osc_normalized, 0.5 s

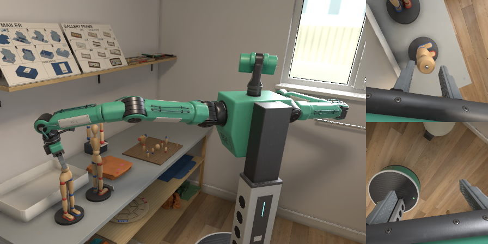R 420 -456 280, 0 0 -100, 0 -100 0, 110. L 52 935 290, 5 -25 -97, -97 -24 1, 43. Base. Camera -1159 783 927, 89 -30 -34, -30 -95 6

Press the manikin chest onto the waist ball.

[-0.003, -0.005, -0.001, 0.000, 0.000, 0.000, -1.00, -0.039, -0.635, -0.044, -0.045, -0.020, 0.041, 0.22, 0.000, 0.000, 0.000]
